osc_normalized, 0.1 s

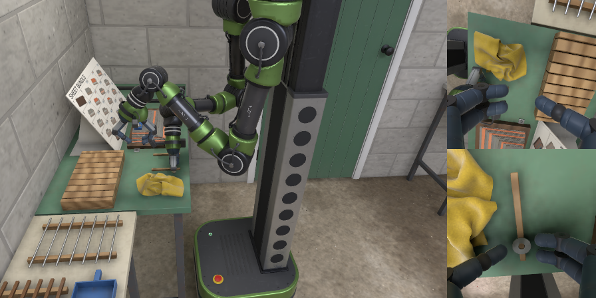R 324 2 807, 0 0 -100, -5 -100 0, 34, tips 0 -26 130, 12 25 131, -12 25 131. L 443 77 980, 1 1 -100, 100 3 1, 33, tips 0 25 129, 12 -24 131, -12 -24 130. Base. Camera 336 1022 1583, -16 -81 -56, -99 16 5

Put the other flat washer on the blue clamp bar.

[0.000, 0.000, 0.000, 0.000, 0.000, 0.000, 0.56, 0.000, 0.032, 0.000, 0.000, -0.035, 0.005, 0.000, -0.032, 0.000, 0.000, 0.000, 0.000, 0.000, 0.000, 0.000, 0.49, 0.000, 0.000, 0.000, 0.000, 0.000, 0.000, 0.000, 0.000, 0.000, 0.000, 0.000, 0.000]
